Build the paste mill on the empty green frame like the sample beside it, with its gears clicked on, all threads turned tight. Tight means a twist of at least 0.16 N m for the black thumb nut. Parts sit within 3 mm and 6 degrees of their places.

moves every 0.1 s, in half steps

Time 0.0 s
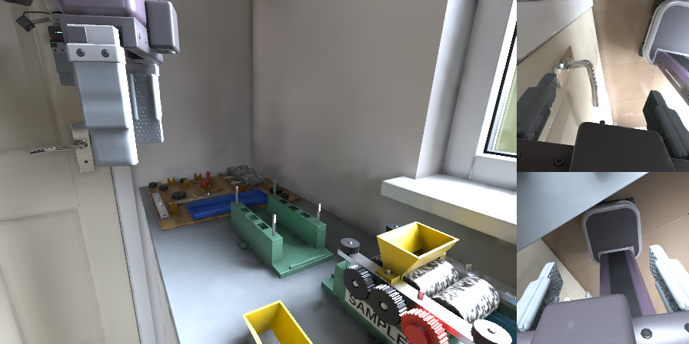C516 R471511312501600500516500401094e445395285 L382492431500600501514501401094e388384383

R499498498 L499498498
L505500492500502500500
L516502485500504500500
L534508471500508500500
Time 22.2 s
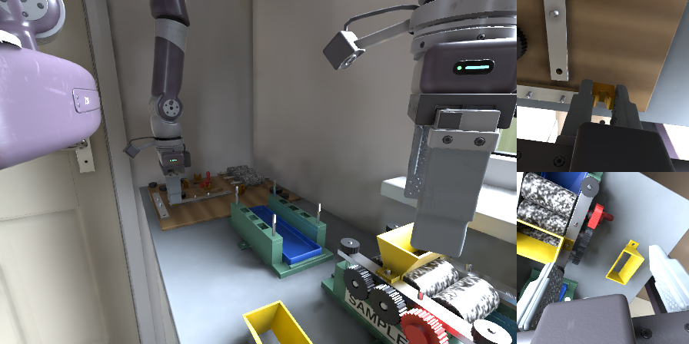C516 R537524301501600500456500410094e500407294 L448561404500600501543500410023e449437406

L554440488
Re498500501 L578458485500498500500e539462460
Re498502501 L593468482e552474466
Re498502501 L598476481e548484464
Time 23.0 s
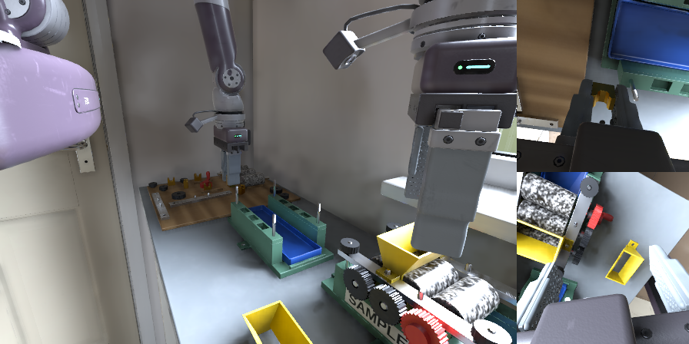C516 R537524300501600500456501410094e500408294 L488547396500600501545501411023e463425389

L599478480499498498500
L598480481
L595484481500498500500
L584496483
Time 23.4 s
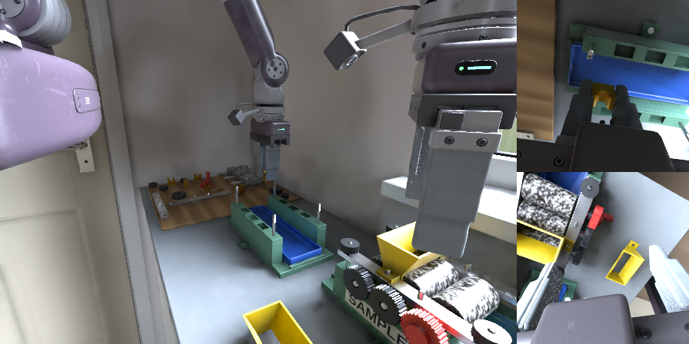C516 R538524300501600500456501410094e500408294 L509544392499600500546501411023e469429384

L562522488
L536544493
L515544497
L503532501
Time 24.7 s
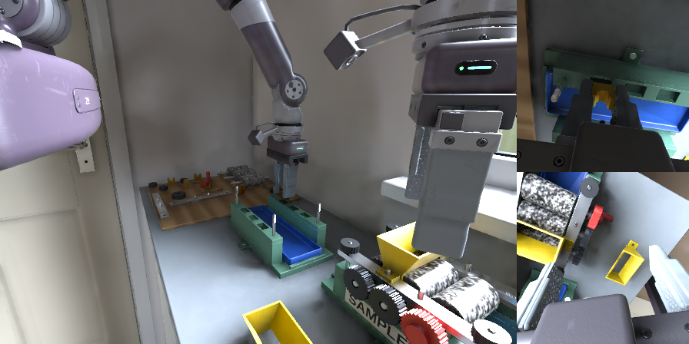C516 R538524300501600500456501410094e500408294 L517553391500600500546500411023e475441383

hold
hold
hold
L498502504
L499508506
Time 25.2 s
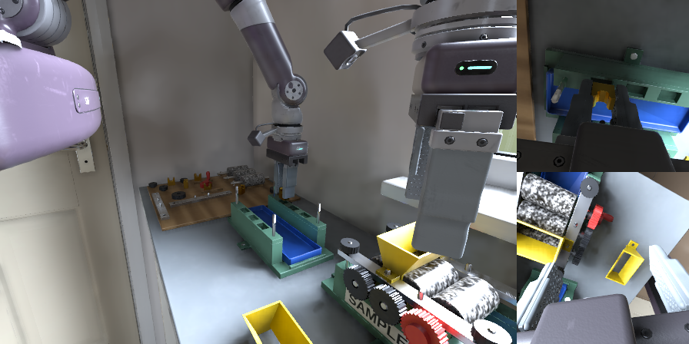C516 R538524300501600500456501410094e500408294 L517554391499600500546501411023e475441383

L498510504
L498508501
L496506501
hold
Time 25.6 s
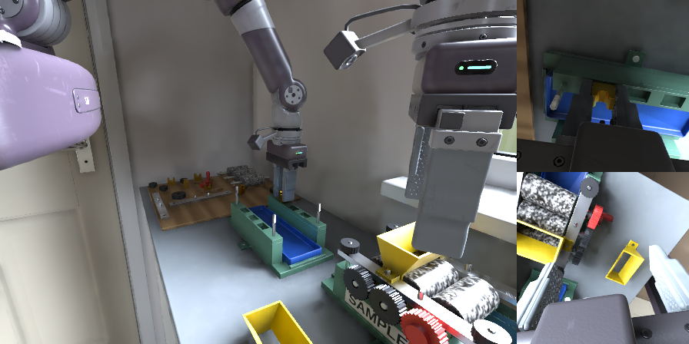C516 R538524300501600500456501410094e500408294 L517556391500600500546500411023e476443383

L494500502
L493500500
L496502501
L496504501
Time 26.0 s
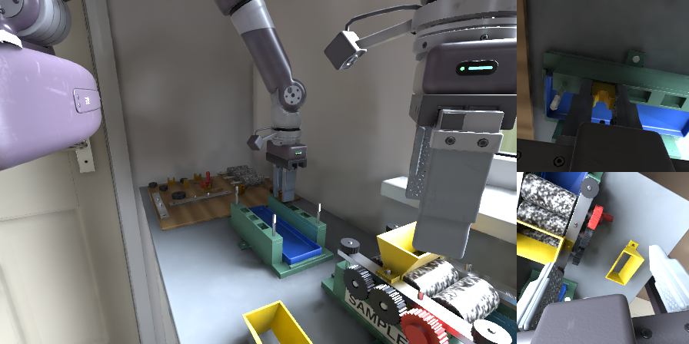C516 R538524300501600500456501410094e500408294 L516556391500600500546500411023e476443383

L496512501
L496522501
L497524499
L496524501
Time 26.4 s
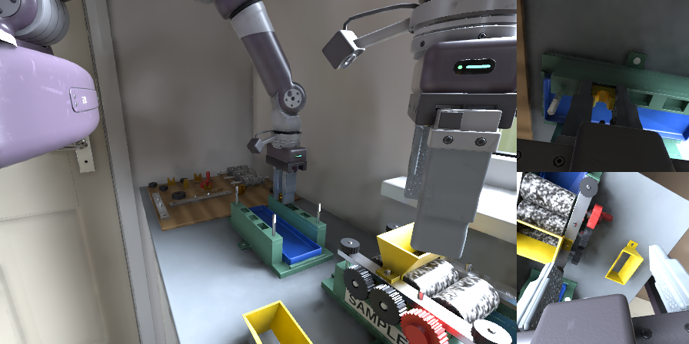C516 R537524300501600500456501410094e500408294 L517558391500600501546501411023e476445383

L496524501
hold
L496522501500498500500
hold
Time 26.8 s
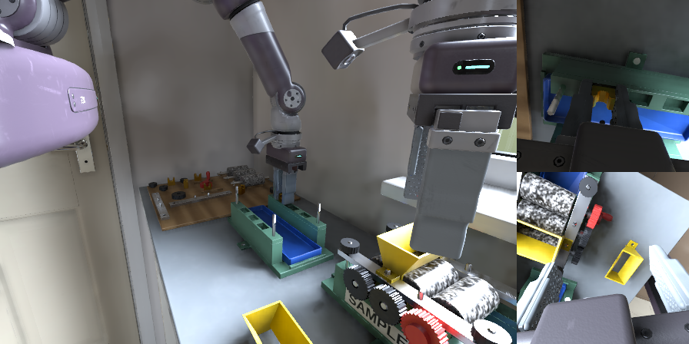C516 R537524300501600500456501410094e500408294 L517558391500600501547500411023e476445383

hold
L496510501
L496500501
L496498501
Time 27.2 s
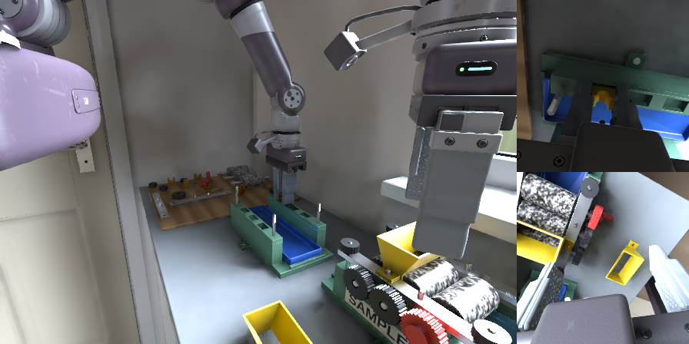C516 R538524300501600500456501410094e500408294 L517558391500600500547500412023e476444383

L497498499500500500510
L497498499500500500509
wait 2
L498498501
hold
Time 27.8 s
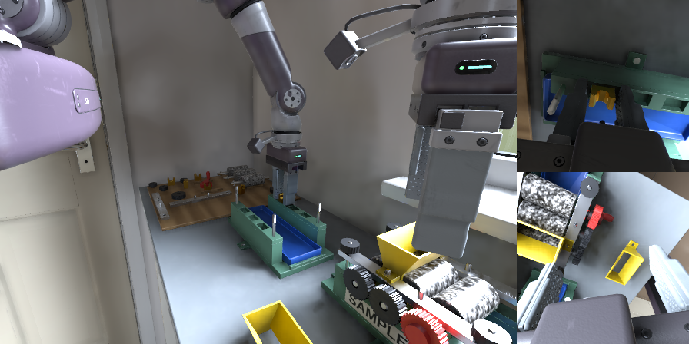C516 R538524300501600500456501410094e500408294 L517558391500600500547500412032e476444383

L497496502
L496484501
L497468502
L493448507500498500500
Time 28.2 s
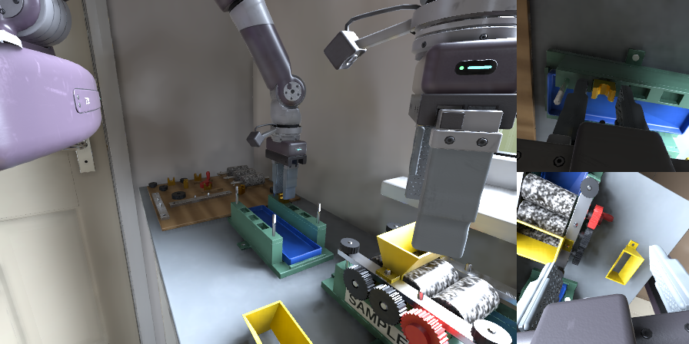C516 R538524300501600500456501410094e500408294 L516553392500600500547500412032e475441383

L486434519500492500500
L472452545500484500500
L458482568500476500500
L450502585500470500500
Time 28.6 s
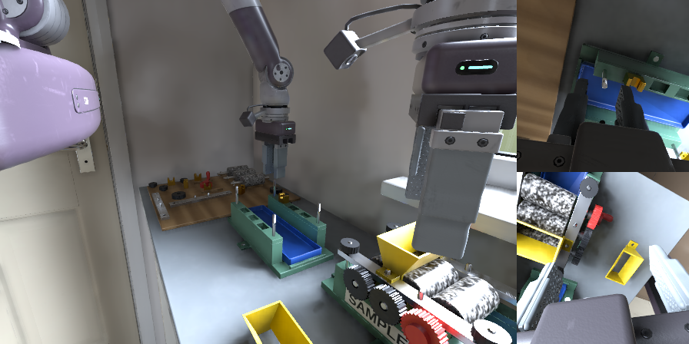C516 R537524300501600500456501410094e500408294 L510545403501600500559500419032e470432389

L445514591501468502496
L442520593501466502500
L443520592500466500500
L444520594500466500500
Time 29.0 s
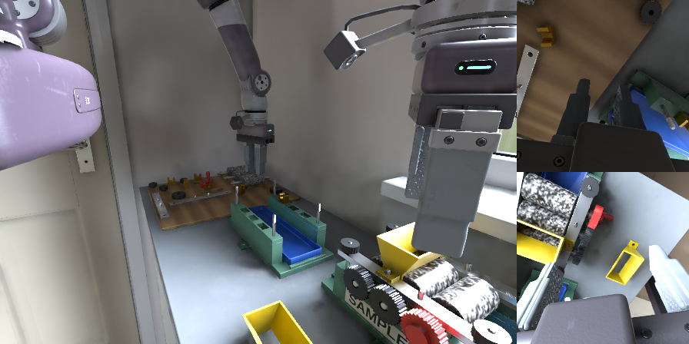C516 R538524300501600500456501410094e500408294 L498549424500600500578500437028e465434402

L445520591501466502500
L451526578501470502500
L461532561502478499500
L478534536502488499500
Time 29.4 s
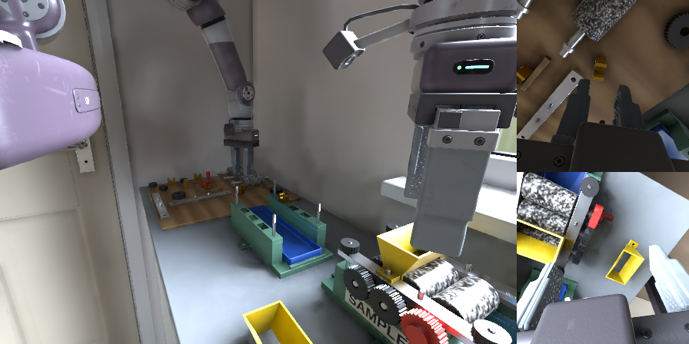C516 R537524301501600500456501410094e500408294 L488556439500600499588500453028e459439414

L492530513503494501500
L498518501
hold
hold
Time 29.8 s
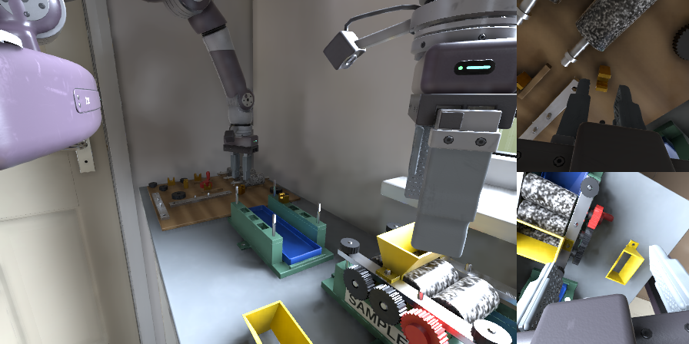C516 R538524300501600500456501410094e500408294 L488559440500600500589500455028e459443416

hold
L497500499
hold
hold
L499500498
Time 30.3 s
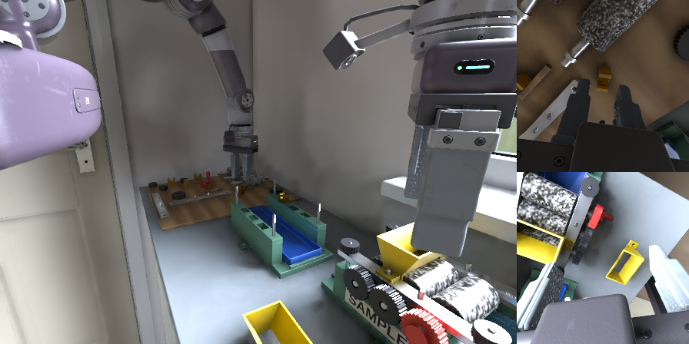C516 R537524301501600500456501410094e500408294 L488559440500600501589501455028e459443416

hold
hold
hold
L499506498500502500500
L499518498
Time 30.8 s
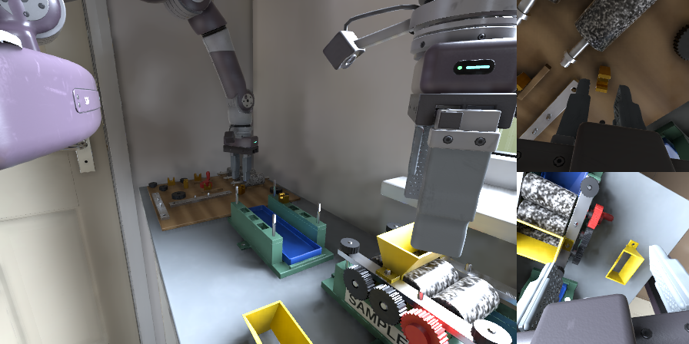C516 R537524301501600500456501410094e500408294 L488560440500600500589501454028e460444416

L499530498
L499536498500502500500
L497532499
L497522499
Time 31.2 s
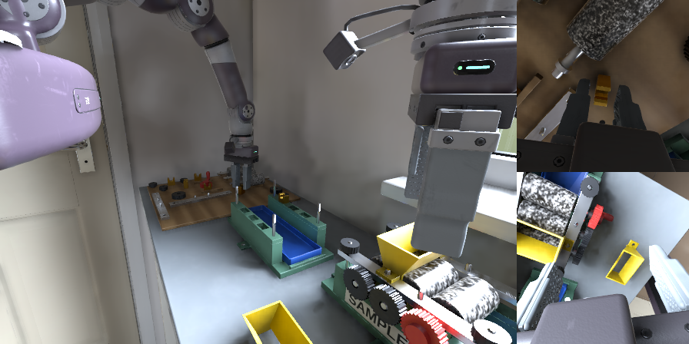C516 R538524301501600500456501410094e500408294 L488567440499600500588501453028e461450417

L497512499
hold
L499498498
L499498498500500500472
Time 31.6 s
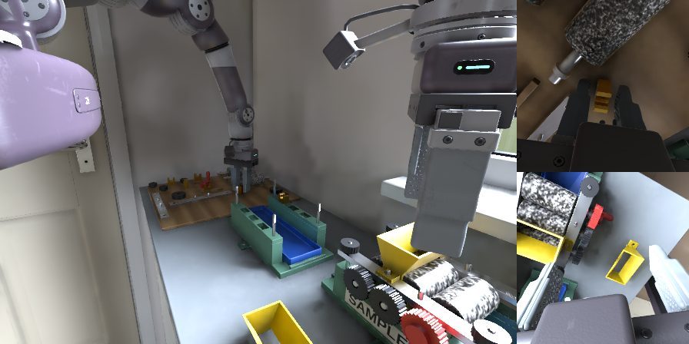C516 R537524301501600500456501410094e500408294 L488569440499600500588501453028e461452417

hold
hold
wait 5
L499496498
hold
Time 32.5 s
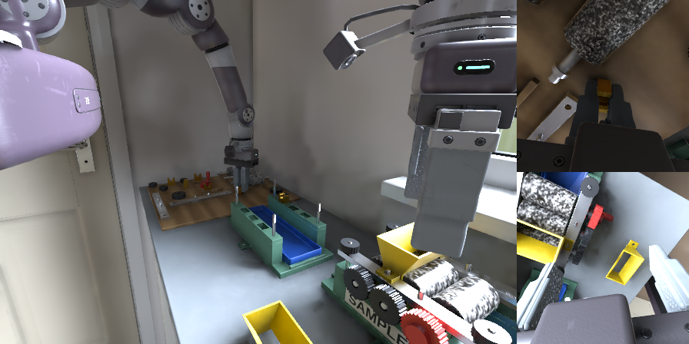C516 R537524301501600500456501410094e500408294 L488569440499600500588501453013e461452417

hold
hold
L497484499
L497466499
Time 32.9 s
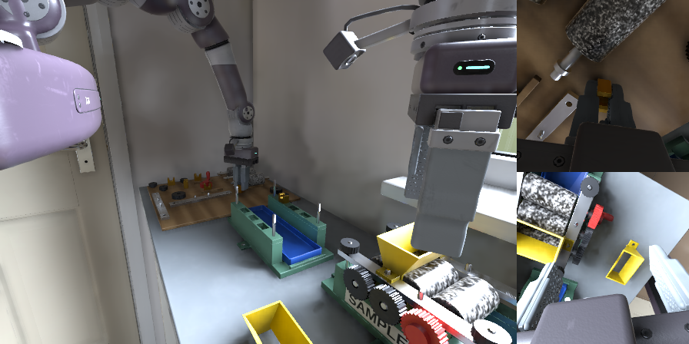C516 R538524301501600500456501410094e500408294 L488567440499600500588501453013e461451417

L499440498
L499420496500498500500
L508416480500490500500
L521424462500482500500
